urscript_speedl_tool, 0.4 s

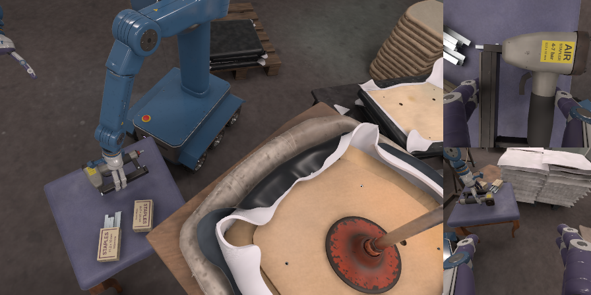R -704 743 746, 27 63 -73, -90 -11 -42, 126, tips 0 -75 146, 12 74 147, -12 74 147. L -347 964 492, -19 98 -11, -57 -2 82, 106, tips 0 63 146, 12 -60 147, -12 -60 147. Camera 1479, 5 84 55, 100 -6 0

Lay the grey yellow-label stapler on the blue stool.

speedl(in_tool([0.000, 0.000, 0.000, 0.00, 0.00, 0.00]), a=5) # right
rq_move(0) # right
set_thumb([0.000, 0.000, 0.000]) # right
set_index([0.000, 0.000, 0.000]) # right
set_middle([0.000, 0.000, 0.000]) # right
speedl(in_tool([-0.013, 0.000, 0.059, 0.00, 0.00, 0.00]), a=5) # left
rq_move(70) # left
set_thumb([0.000, 0.000, 0.000]) # left
set_index([0.000, 0.000, 0.000]) # left
set_middle([0.000, 0.000, 0.000]) # left
